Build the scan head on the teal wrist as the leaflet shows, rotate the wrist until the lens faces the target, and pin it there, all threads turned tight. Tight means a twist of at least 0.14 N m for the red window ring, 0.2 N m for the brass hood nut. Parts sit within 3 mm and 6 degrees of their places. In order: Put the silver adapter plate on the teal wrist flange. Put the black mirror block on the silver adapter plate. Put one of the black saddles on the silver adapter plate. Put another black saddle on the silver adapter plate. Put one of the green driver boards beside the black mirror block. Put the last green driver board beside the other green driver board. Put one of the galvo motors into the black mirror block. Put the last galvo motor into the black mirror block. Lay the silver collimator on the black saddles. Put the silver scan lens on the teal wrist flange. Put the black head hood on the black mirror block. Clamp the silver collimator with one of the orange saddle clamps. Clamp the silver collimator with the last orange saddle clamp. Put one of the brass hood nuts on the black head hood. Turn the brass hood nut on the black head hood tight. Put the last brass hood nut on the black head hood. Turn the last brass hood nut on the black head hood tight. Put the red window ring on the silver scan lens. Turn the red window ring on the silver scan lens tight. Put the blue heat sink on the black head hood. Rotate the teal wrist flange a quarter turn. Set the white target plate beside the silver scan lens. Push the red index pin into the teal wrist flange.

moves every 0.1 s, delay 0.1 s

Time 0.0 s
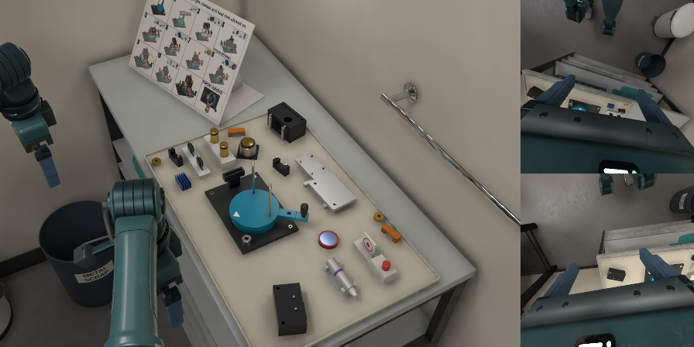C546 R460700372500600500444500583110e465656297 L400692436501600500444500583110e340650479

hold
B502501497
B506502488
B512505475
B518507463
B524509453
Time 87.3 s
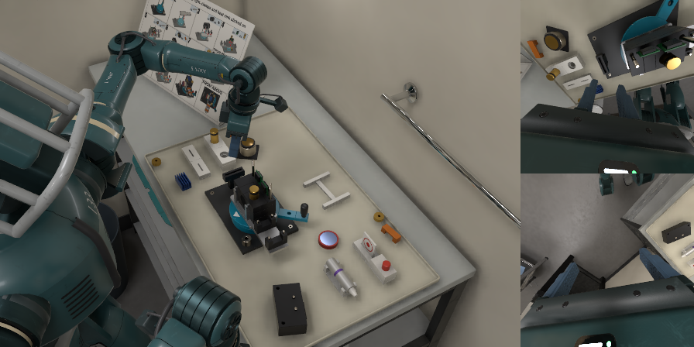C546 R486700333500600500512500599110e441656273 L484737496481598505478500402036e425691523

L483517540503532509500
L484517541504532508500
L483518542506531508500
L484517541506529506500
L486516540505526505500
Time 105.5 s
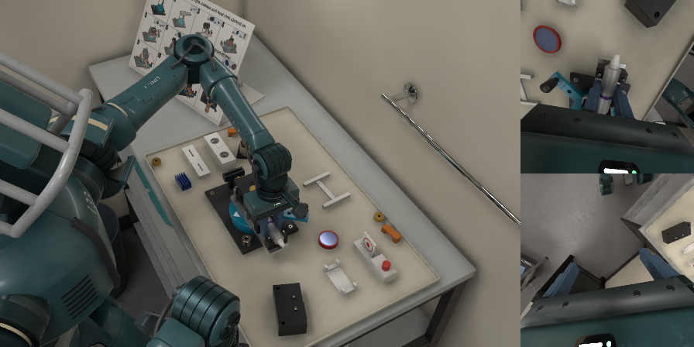C546 R486700333500600500511500599110e441656273 L507756448501600500412501452023e465684508

hold
hold
hold
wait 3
L500500500501500500511
hold
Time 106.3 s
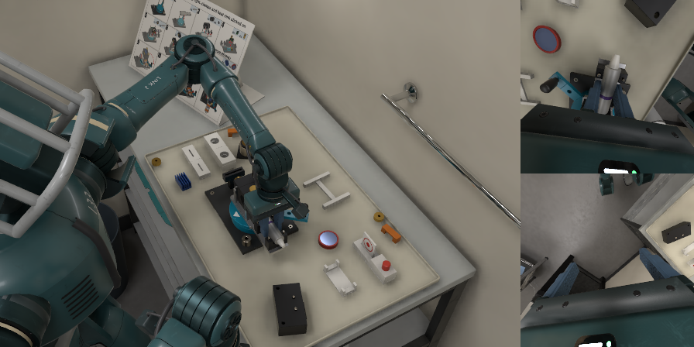C546 R486700333500600500512500599110e441656273 L507756448500600500412500452023e465684507

hold
hold
hold
L501497500
L501492500
L500484500
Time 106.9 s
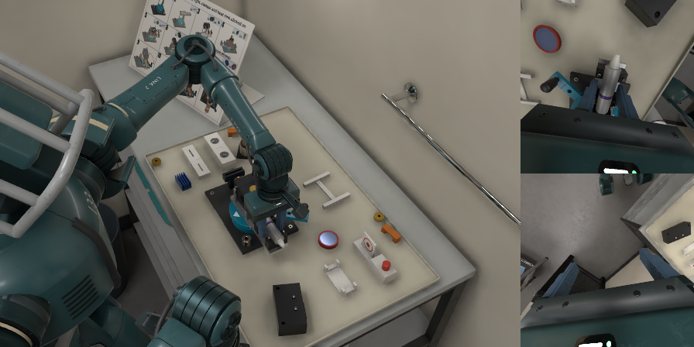C546 R486700333500600500512500599110e441656273 L508755448500600501412501452034e465683507

L500477501
L500465503500499500500
L499456508500497500500
L497452520500493500500
L494455534500488500529
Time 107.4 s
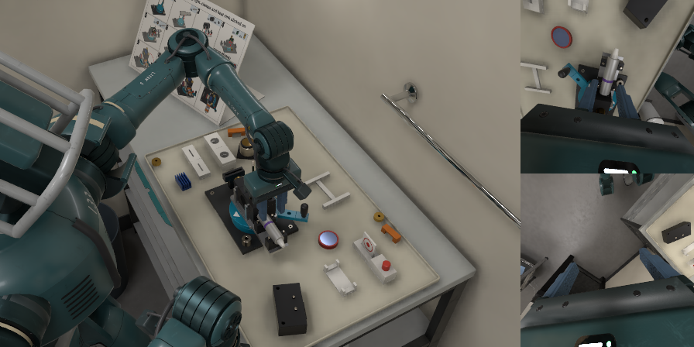C546 R486700332500600500512500599110e441656273 L507737451501600500414501449034e459680511

L491468547500484501500
L490483555500483501500
L490496559501482500500
L489504560501480500500
L489508560501479500500
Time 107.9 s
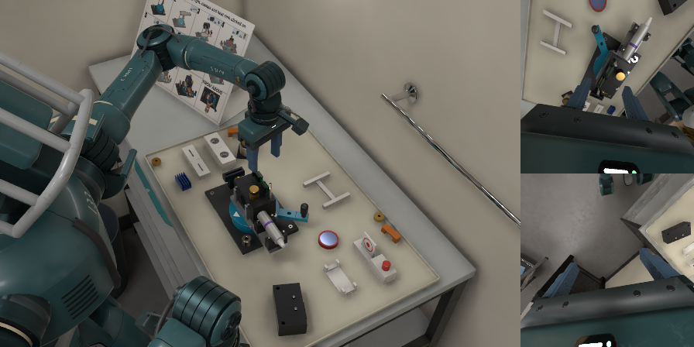C546 R486700333500600500512500599110e441656273 L502726478501600500433500425063e439687520

L489509560501480500500
L489511560501480501500
L489514559501480501500e474517502
L490521556501481500500e476516501
L491530552501483500500e480513500
